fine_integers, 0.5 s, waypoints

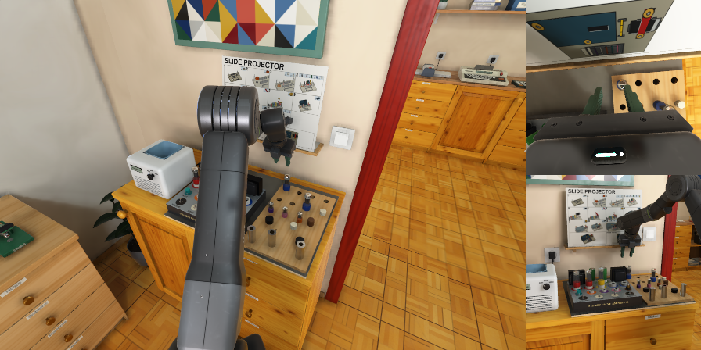R 653 -422 163, 26 -30 -92, -76 -65 0, 40. Base. Camera -87 -35 689, 75 -31 -58, -38 -92 0
65251,-42188,16343,26484,-12262,5562,3992,0,0,0

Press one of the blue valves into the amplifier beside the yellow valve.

64932,-45195,12329,26311,-12156,5778,3992,1,2,-1
